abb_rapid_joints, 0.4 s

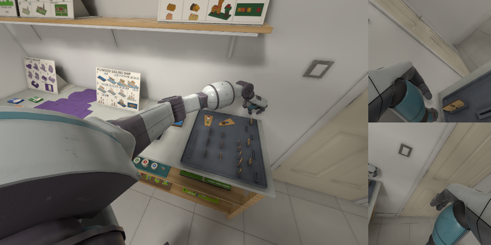R joints 109 56 -51 119 -108 102 -127, 648 -247 496, 0 0 -100, 100 0 0, 119, tips 21 -14 152, 30 130 154, 6 130 155. L joints 84 31 -55 60 71 -45 -37, 996 224 87, 31 7 -95, -65 74 -16, 11, tips 22 -36 154, 23 -80 155, 9 -54 93. Torso joints 474. Base. Head 48 44. Camera 175 60 640, 49 53 -69, 74 -68 0
T_ROB_R: MoveAbsJ [108.7,56.1,-50.7,118.8,-108.2,102.4,-127.1], vmax, fine, tool0;
T_ROB_R: g_MoveTo 119.0;
T_ROB_R: Set_thumb [21.3,-13.6,151.9];
T_ROB_R: Set_index [30.0,129.6,153.6];
T_ROB_R: Set_middle [5.7,130.3,154.5];
T_ROB_L: MoveAbsJ [83.8,31.1,-54.7,59.9,70.8,-44.6,-37.4], vmax, fine, tool0;
T_ROB_L: g_MoveTo 11.0;
T_ROB_L: Set_thumb [21.6,-36.0,153.6];
T_ROB_L: Set_index [23.1,-80.4,154.9];
T_ROB_L: Set_middle [8.8,-54.3,92.7];
Set_torso [474.4];
Set_base [0.0,0.0,0.0];
Set_head [47.5,44.0];

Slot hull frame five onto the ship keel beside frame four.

T_ROB_L: MoveAbsJ [81.7,31.0,-55.2,61.0,69.1,-43.1,-36.2], vmax, fine, tool0;
T_ROB_L: g_MoveTo 0.0;
T_ROB_L: Set_thumb [21.7,-44.8,153.6];
T_ROB_L: Set_index [23.8,-72.3,154.9];
T_ROB_L: Set_middle [8.8,-54.3,92.8];
Set_base [0.0,0.2,0.0];
